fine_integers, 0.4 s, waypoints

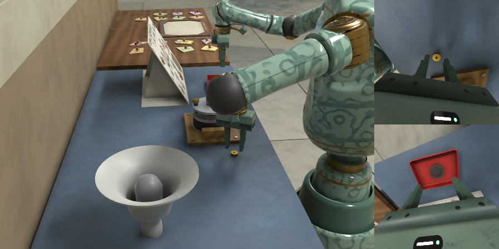R 536 -340 125, 0 0 -100, -35 94 0, 75. L 337 177 39, 0 0 -100, 100 -2 0, 34. Base. Camera 86 1215 688, 32 -82 -47, -93 -36 -1
53626,-34005,12547,-5563,30892,-70,7517,33733,17676,3874,-22410,-21926,-3,3447,0,0,0

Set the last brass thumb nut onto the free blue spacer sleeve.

53629,-33993,12538,-5550,30879,-90,7517,33654,17594,1468,-22394,-21928,4,3447,-10,-1,-1
